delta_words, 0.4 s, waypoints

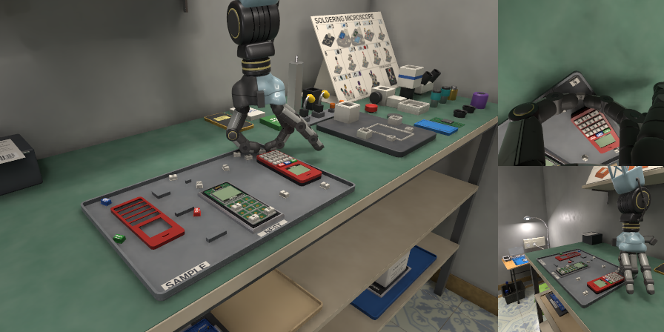R 32 333 755, 9 100 0, 99 -9 6, 8, tips 0 -17 158, 30 123 158, 0 14 160, -30 122 158. Camera 345, 0 44 90, 100 0 0

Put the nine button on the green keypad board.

R up 28 near 21 ccw 4 close 3t500500499i500496504m500498499r500497503
